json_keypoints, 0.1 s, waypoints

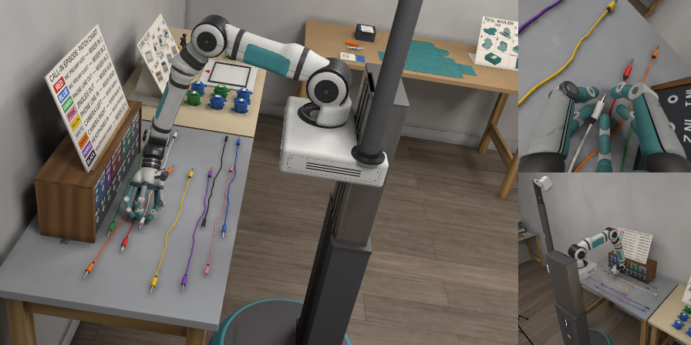R 556 104 34, -1 71 -70, 95 -20 -22, 39, tips 0 -28 147, 26 -8 147, 16 22 147, -16 22 147, -26 -8 146. Camera 221 1493 1169, 0 -84 -55, -99 -8 13
{"arm": {"points": [558.0, 18.7, 118.0, 528.1, 109.9, 40.2, 584.5, 98.1, 27.1], "thumb": [0.0, -28.0, 146.8], "index": [25.9, -8.5, 146.7], "middle": [16.3, 22.4, 146.7], "ring": [-15.7, 21.9, 146.9], "little": [-25.8, -8.1, 146.3]}}

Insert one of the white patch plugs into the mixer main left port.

{"arm": {"points": [558.5, 18.4, 112.1, 529.0, 109.5, 34.1, 585.0, 97.7, 21.2], "index": [26.1, -8.1, 146.5], "middle": [15.8, 22.2, 147.0], "ring": [-15.8, 22.2, 147.0], "little": [-26.1, -8.1, 146.5]}}
